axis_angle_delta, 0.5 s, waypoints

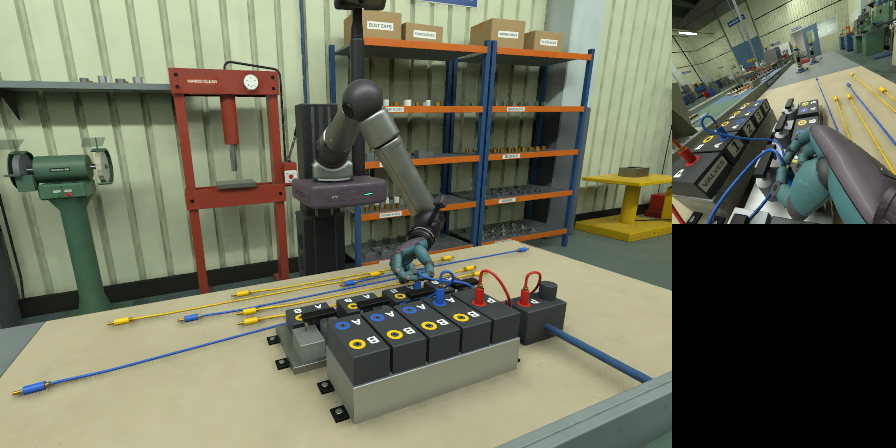R 606 -18 894, 82 -15 -55, -12 -99 9, 0, tips 20 37 104, 19 56 105, 7 44 64, -10 43 57, -22 41 52. Base. Camera 1193 -436 1212, -90 35 -25, 37 93 -3

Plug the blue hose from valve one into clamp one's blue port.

position: -0.6 0.1 1.1; rotation: 0.98 0.18 0.00 0.8; gripper: 1.1; thumb: -0.3 -0.8 0.2; index: -0.2 1.2 0.3; middle: -0.1 -0.1 1.0; ring: 0.0 -0.3 0.9; little: 0.1 -0.2 0.6
base: -0.1 0.0 0.0
